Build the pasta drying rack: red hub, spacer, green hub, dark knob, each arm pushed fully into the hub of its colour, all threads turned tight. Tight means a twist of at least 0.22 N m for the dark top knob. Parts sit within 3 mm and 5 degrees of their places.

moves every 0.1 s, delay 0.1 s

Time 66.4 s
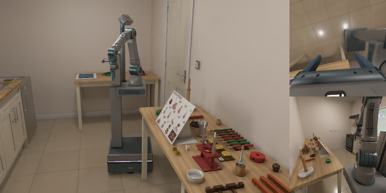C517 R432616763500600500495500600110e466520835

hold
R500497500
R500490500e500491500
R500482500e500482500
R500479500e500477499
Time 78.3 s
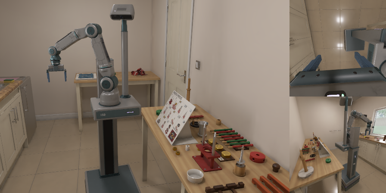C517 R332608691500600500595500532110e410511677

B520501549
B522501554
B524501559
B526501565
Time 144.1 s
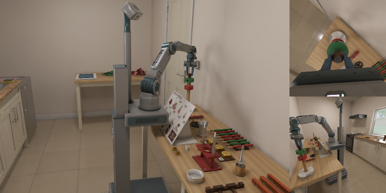C517 R603611784500600500583500445036e547544717

hold
hold
R500500500500496500500
R500500500500477500500
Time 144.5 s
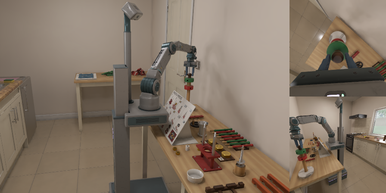C517 R603611783500600500583500445047e547544717

R500500500500455500500
R500499500500442500500
R500499500500440500500
R500500500500440500500
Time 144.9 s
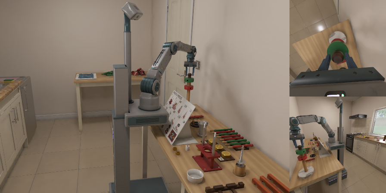C517 R603611783500600500600500504047e549544715

R500500500500440500500
R500500500500439501500
R500500499500440501500
R500500499500440500500
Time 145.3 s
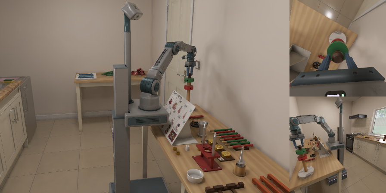C517 R603611784499600500554501584047e553544712

R500500500500440500500
R500500500500440500500e512502493
R500500500500440500500
R501500499500440500500
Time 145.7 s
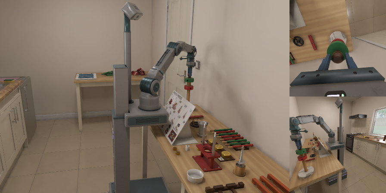C517 R603611784500600500483500598047e556544710

R500500500500440500500
R500500500500440500500
R500500500500439500500
R500499499500439500500
